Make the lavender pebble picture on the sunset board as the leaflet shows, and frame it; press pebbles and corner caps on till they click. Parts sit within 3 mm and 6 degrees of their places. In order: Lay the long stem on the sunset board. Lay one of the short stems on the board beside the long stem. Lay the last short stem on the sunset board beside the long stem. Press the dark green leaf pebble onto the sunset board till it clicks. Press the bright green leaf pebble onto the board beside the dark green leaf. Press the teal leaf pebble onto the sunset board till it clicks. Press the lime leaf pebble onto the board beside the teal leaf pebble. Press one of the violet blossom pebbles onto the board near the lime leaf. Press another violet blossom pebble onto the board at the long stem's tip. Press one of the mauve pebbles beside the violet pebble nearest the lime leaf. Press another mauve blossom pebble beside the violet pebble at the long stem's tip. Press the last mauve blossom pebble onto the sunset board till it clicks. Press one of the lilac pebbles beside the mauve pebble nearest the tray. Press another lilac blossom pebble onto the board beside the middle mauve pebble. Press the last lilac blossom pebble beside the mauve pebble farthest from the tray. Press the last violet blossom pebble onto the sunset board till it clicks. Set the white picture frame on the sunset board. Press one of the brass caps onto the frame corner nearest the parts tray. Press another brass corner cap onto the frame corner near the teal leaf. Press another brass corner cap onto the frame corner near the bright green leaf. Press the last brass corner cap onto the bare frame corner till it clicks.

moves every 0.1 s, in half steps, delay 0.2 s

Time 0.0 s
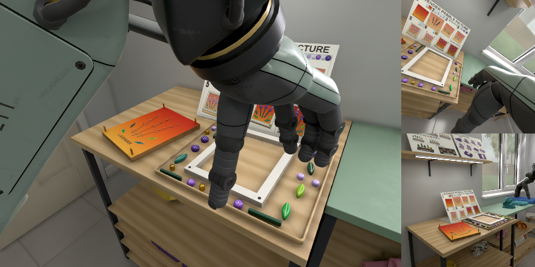C532 R514550303500600500581500559115t519487648i527625649m505626650r484626645e425545276

hold
B501500503
B503500511
B505500522
B507500532
R500500504 B510500541
B512501549
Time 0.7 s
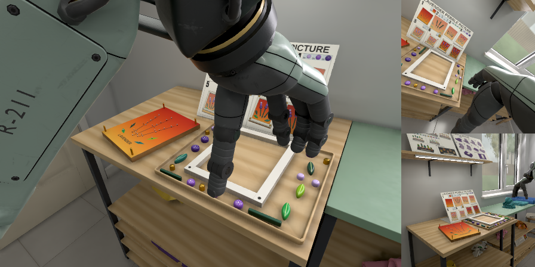C532 R513550311500600500577500564115t519487648i527625649m505626650r484626645e426545279

B513501555
B514501559
B515501561
B514501560
B514501559
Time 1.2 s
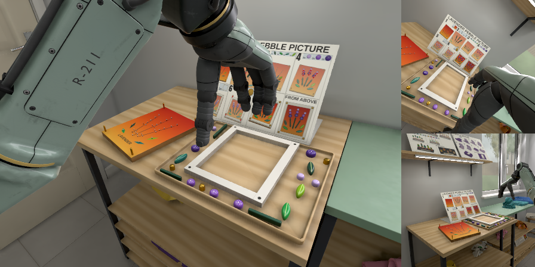C532 R505550342500600500562500579115t519487648i527625649m505626650r484626645e427545291

B513501555
B512501549
B510501541
B508500533
B506500524
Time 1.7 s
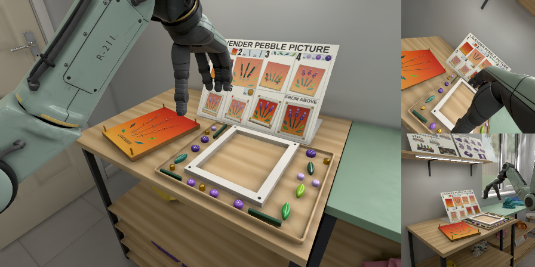C532 R492550368500600500544500590115t519487648i527625649m505626650r484626645e426545303

B503500513
R502500498
hold
hold
hold
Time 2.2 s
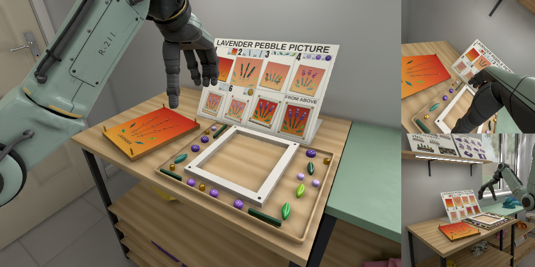C532 R489550373500600500540500592115t519487648i527625649m505626650r484626645e425545305

hold
Rm500499500
Ri498500500m500486501r500492501
Ri495500500m501449484r500462497
Ri493500499m502433456r502429468
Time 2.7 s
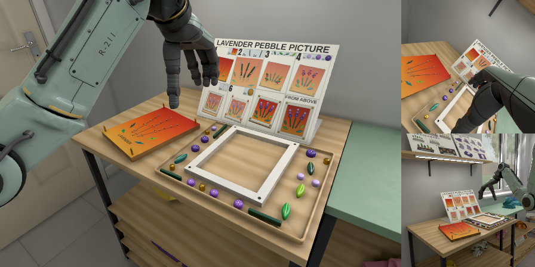C532 R489550373500600500540500591115t519487648i527625649m505622650r484624646e425545305

Rm502450448r502438444
Rm502480463r504469443
Rr501494467
Rm500499493
Rm500500495
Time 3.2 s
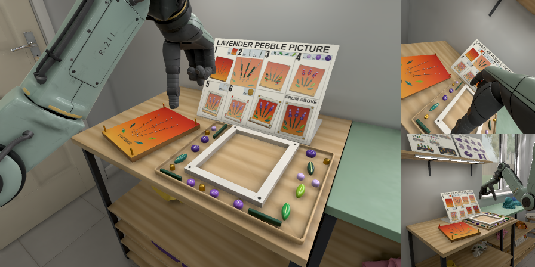C532 R489550373500600500540500591083t520487647i520625648m508552595r486549583e425545305

hold
Rt500501501i500492502
R502500502500504500500t500505501i500489502
R503500506500510500500t500508501i500487501
R504500515500518500500t500510501i500489500
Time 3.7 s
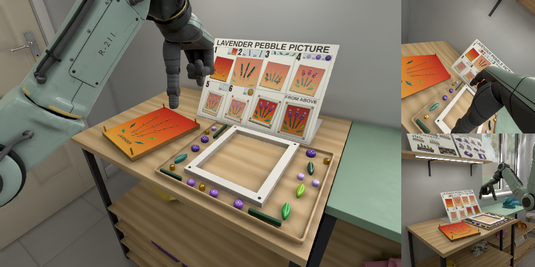C532 R489550373500600500542500591078t520488648i520618650m508552590r486549580e425545305

R508502519500524500500t500510501i500490500
R510508523500530500500i500490500
R511514527500536498500t500504498i500490500
R511518529500540498500t500503498i500490500
R511522529500540500500t500506499i500490500
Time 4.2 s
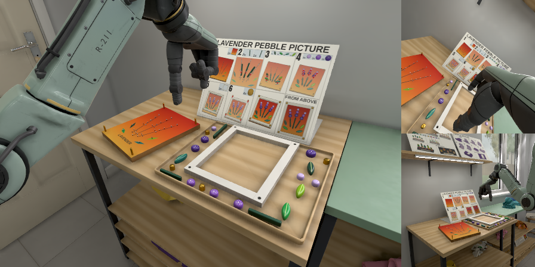C532 R492551379500600500563500577055t520502649i520600650m508552590r486549580e424545307

R511528529500538498500t500509500i500489500
R511532529500538498500t500510500i500489500
R511536529500538498500t499511500i500489500
R511538529500538498500t500511500i501489500
R511540527500538500500t500511500i501489500
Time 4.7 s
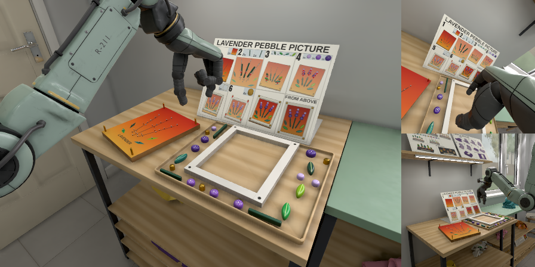C532 R495560387500600500588500548034t520515649i520583650m508552590r486549580e423545311

R511540527502538500500t500511500i500495500
R511542529500538498500t500511500i500496500
R511542529500538498500t500511500
R511542529500538498500t500511500
R511542529500538500500t500501499i500497499r500500499
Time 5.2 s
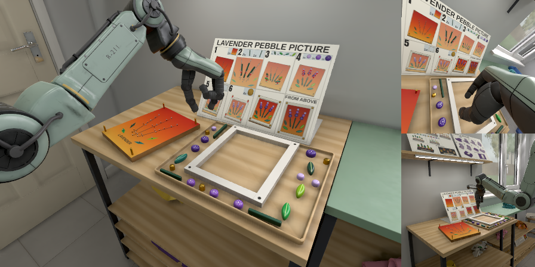C532 R498571395500600500599500512012t519532649i521573650m508552590r486549580e425543318

R511540529500538500500t500504498i501494498m500500497r500500497
R513538528500538500500t500502500i500501500m500501500r500499500
R511538527500538500500m500500501r500500501
R511536529500538498500t500502501
R511532529500538498500t500501500i500499500
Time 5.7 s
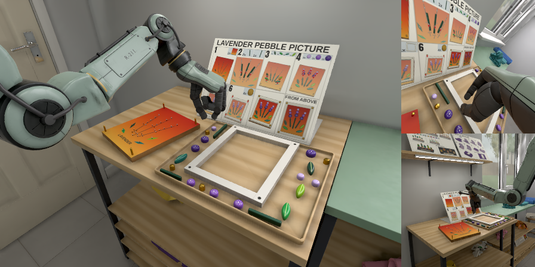C532 R501583403500600500597500475005t520538648i521571650m508553589r486548579e430538332

R511532529500538500500t501505499i501494499m500500497r500500497
R511528525500534500500t500501500i500501500m500500499r501500500
R510522521500528500500r500500501
R506518515502520500500i499503501m500500502
R503512508502512500500m500500501
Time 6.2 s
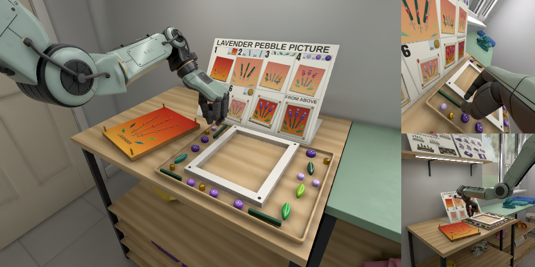C532 R505592410500600499583499444002t520541648i522571650m508552589r487548579e438528348

R502508504500506500500
R502506504500504500500
hold
R500502500
hold
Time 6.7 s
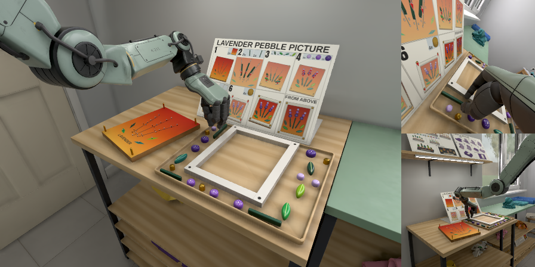C532 R505594412500600500579500438003t520540649i521572650m508552590r486549580e440524352

hold
hold
R508502505
R515506512
R513508511
R507512507
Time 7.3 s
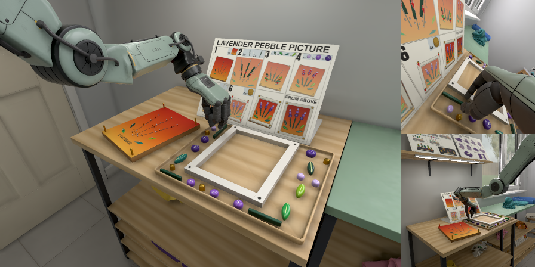C532 R507595413500600500579500438003t520540649i521572650m508552590r486549580e441523354

R504514502
R500516500
R498516500
R500514500
R500514500
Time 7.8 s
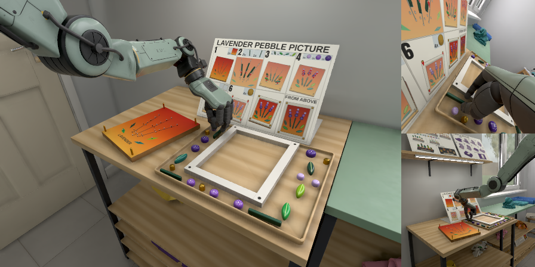C532 R508599414500600500579500438003t520540649i521572650m508552590r486549580e442521355

R500512500
R500508500i500501500
hold
Ri500502500
hold
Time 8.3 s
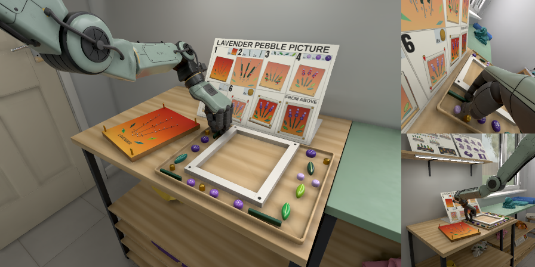C532 R508601414500600500579500438002t520540648i521571650m508552590r486549580e443520357

Ri500503500
hold
R500506500
R500510500t500502500i500501500
Rt500505499i500496499m500500497r500500497
Rt501506499i500495499m500499496r500500496
hold
Rt501498500i499503501m500500503r500500503
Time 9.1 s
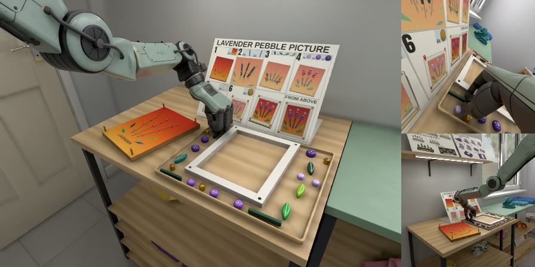C532 R508601414500600500579500438000t519542648i522570649m508552588r486549578e443519357

Rt501497501i499505502m500500503
R500508496t502501500i500502501m500501502r500500502
R500504496t501506499i500498499m500501497r500500497
Rt501507499i500497499m500500496
R500502498m500500496r500500496
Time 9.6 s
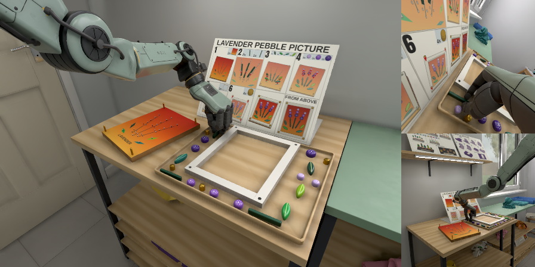C532 R508601414500600501579500438000t519542648i522569649m508552589r486549579e443520356

Rm500500496r500500497
Ri501496499m500500496r500500497
Rm500500496r500501497
Rt501505499m500500496r500501497
Rr500501497
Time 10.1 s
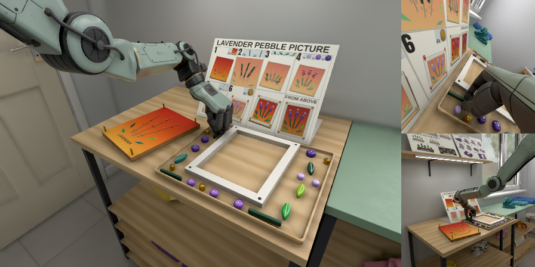C532 R508601414500600500579500438000t519545648i522568649m508553582r486549574e443520356

R500498498m500501498
R500494498i500496499r500501498
R500486500
R500478502500498500500
R496470500500496500500
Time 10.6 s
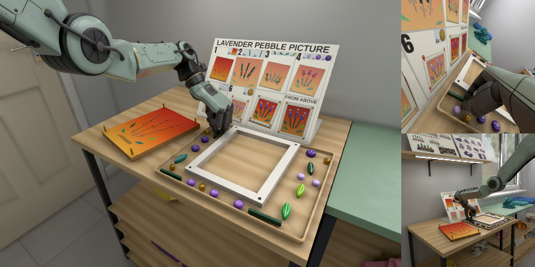C532 R508601414500600500579500438000t519545648i522568650m508554578r486550570e442520356

R492466501500492500500
R486466502500482500500
R479468504500470500500
R472472503498462500500
R466478502498456500500
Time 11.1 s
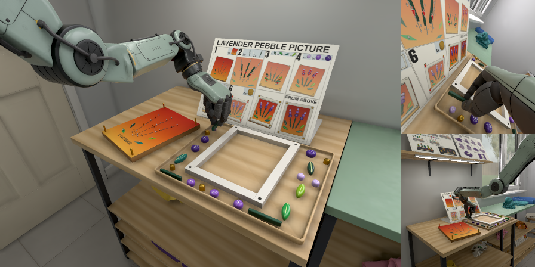C532 R505592414500600500585500448000t519545648i522568650m508554578r486551569e438527349

R463486504500450500500
R461492506500448500500
R461496504500448500500
R461498504502448500500
R461498506502448500500
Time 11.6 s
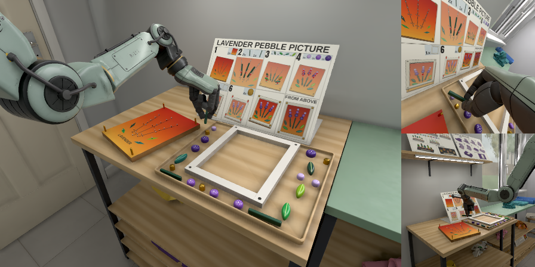C532 R496587416500600499600500491000t519545648i522568650m508554578r486551569e429537335

R463498506500448500500
R463498506500448502500
R461498506502450502500
R461500504502450500500
R461500504500448500500
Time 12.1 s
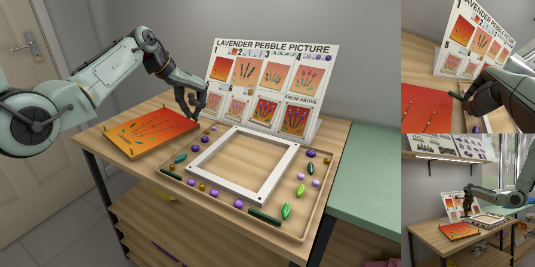C532 R485586417500600499592500540000t519545648i522568650m508554578r486551569e423542323

R463500504500448502500
R463500506502448502500
R463502506502448502500
R463502504500450502500
R463502504500450502500
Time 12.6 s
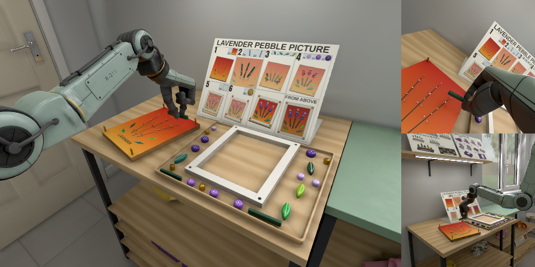C532 R474586419501600500560500580000t519545648i522568650m508554578r486551569e421544316

R461504506500448502500t500505498i501494498
R461504506500448502500
R463504506500448502500
R463506504500448502500
R461506504500448504500
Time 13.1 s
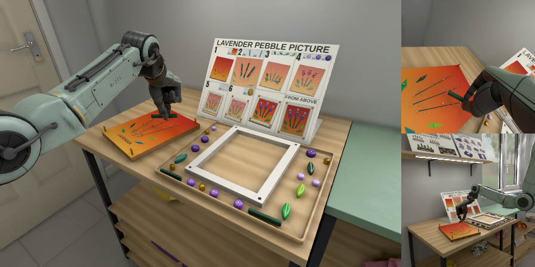C532 R464586420501600500519500598000t519545648i522568649m508554578r486551569e422544315

R461506506500448504500
R463508506500450502500
R465508506500454502500
R469510505498458502500
R475510503498464502500
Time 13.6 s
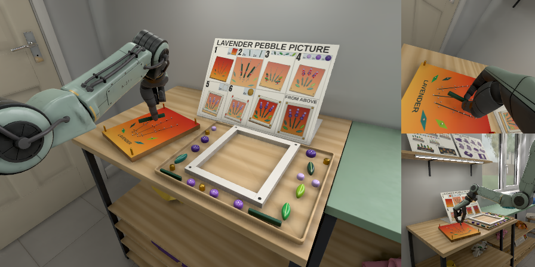C532 R453588422501600501465500594000t519545648i522568649m508554578r486551569e426542321

R480508502500474502500
R486506502500482502500
R492504501500490500500
R496504500500494500500
R498504500
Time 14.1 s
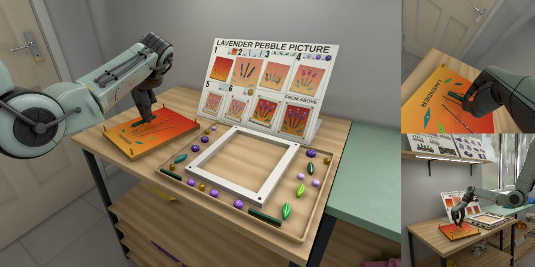C532 R447590423500600500441500581000t519545648i522568649m508554578r486551569e428540326

hold
hold
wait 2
R500502500
hold
hold
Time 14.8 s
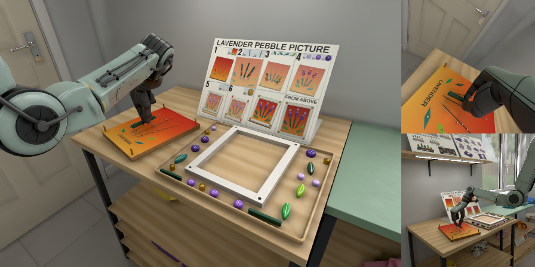C532 R446591423500600500440500580000t519545648i522568649m508554578r486551569e428540326

hold
R500504498500502500500
R500512496500504500500
R500518496500504500500
R500522498500504500500
R500518498
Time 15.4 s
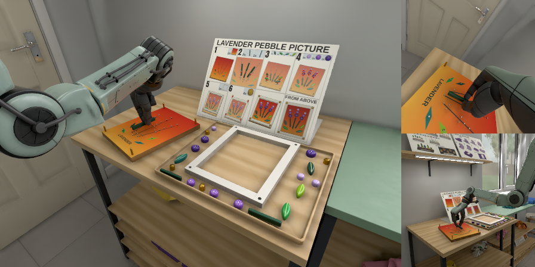C532 R446594422500600500442500581000t519545648i522568649m508554578r486551569e427541325

R500512500500500500500
R500508500
R500506500
hold
hold
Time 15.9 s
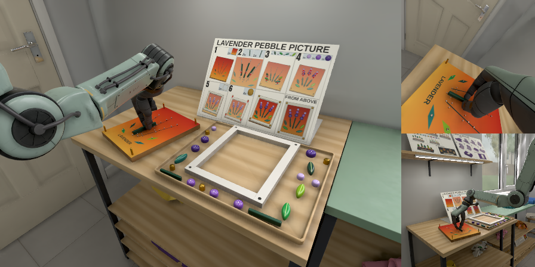C532 R446597422500600500443500582000t519545648i522568649m508554578r486551569e427541325

hold
Rt500502499i500498499
Rt501500500i500499500
Rt500499500i500501500
hold
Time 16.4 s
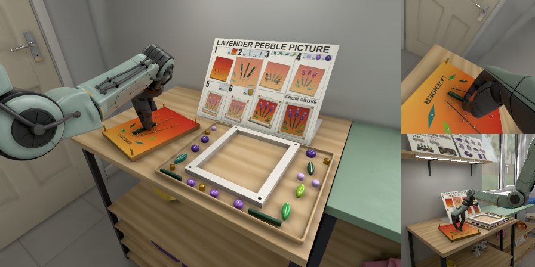C532 R446597422500600500443500582000t519544648i522568649m508554578r486551569e427541325

Rt500499500i500501500
Rt500499500i500502500
Rt500495500i499505500m500500501r500500501
Rt500494500i499506500m500498504r500498505
Rm500499504r500498507
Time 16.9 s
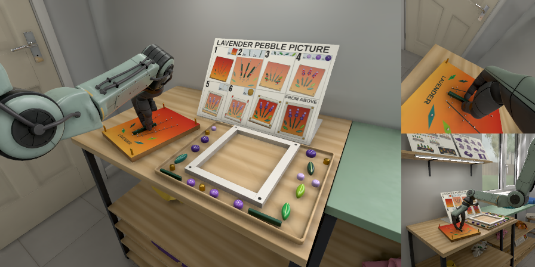C532 R446597422500600500443500582000t519542648i522570649m508554578r486551569e427541325

Rr500499507
R500498500i500501501m500500503r500500505
R500496500r500500503
R500490500t501499500m500500503
R500482500m500500503r500500501
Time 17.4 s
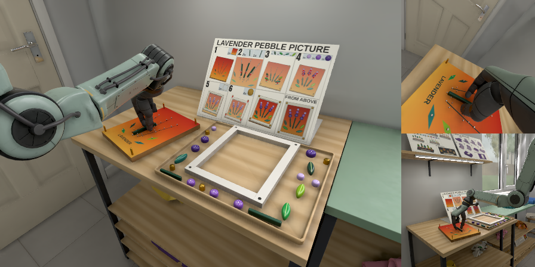C532 R446597422500600500443500582008t519537648i521576650m508552584r486549579e427541325

R504476496500504500500
R509468489500510500500m500500503
R517466476500520500500
R526472463500532500500m500500502
R533482451500542502500
